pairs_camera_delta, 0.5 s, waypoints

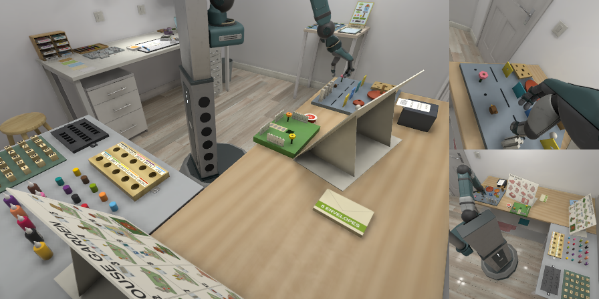R 579 -379 1193, 3 78 62, 97 12 -19, 36, tips 15 21 124, 24 72 126, 7 73 125. Base. Camera 1357, -2 -79 -62

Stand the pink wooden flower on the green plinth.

position x=+74 y=-49 z=+99 rotation rx=-0.8 ry=-8.9 rz=-7.2 grip=+1 thumb thumb_x=+0 thumb_y=+0 thumb_z=+0 index index_x=+0 index_y=+1 index_z=+0 middle middle_x=+0 middle_y=+1 middle_z=+0 | base forward=+0 left=+0 turn_left=+0.0
